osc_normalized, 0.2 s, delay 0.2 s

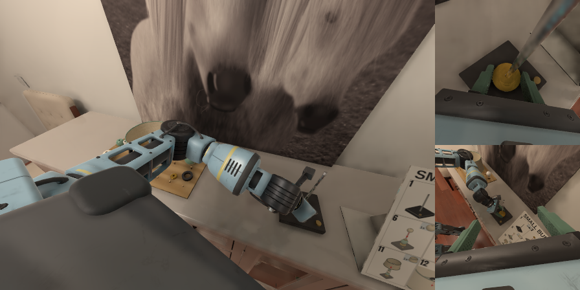R 406 -276 467, 36 75 -56, 93 -22 31, 110. L 507 -39 46, 59 -38 -72, -54 -84 0, 52. Base. Head 35 41. Camera 147 49 507, 62 44 -65, 58 -82 0

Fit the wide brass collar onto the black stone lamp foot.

[0.000, 0.000, 0.000, 0.000, 0.000, 0.000, -1.00, -0.005, -0.003, -0.020, 0.000, 0.000, 0.000, 0.24, 0.000, 0.000, 0.000, 0.000, 0.000]
